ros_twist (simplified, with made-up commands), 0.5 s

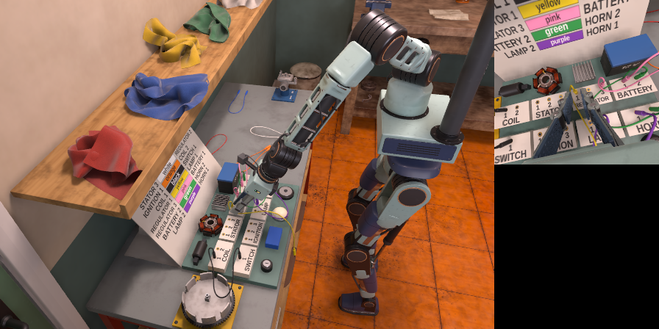R 499 363 866, 52 -2 -86, 0 -100 2, 22. Base. Camera 244 1104 1721, 21 -72 -66, -97 -25 -3

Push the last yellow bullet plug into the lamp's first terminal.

twist: {linear: {x: -0.106, y: -0.007, z: 0.121}, angular: {x: 0.06, y: 0.13, z: 0.04}}
gripper: {position: 0.022}
cmd_vel: {linear: {x: 0.000, y: 0.000}, angular: {z: 0.000}}
